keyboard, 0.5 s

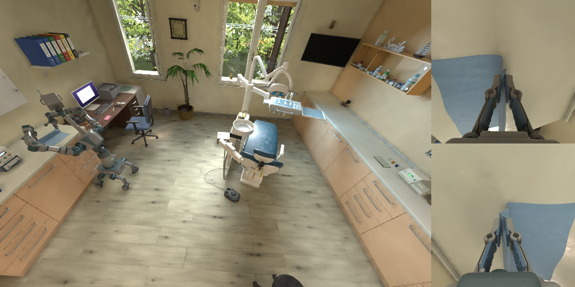R -2135 1431 1732, -23 97 6, 95 23 -20, 7. L -2183 1429 1459, -25 97 5, -95 -25 20, 6. Base. Camera 2419, 4 68 74, 100 -6 0

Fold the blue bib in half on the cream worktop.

R> d42 r1 s10 i1 j4 L> d42 s10 i1 j5 x2
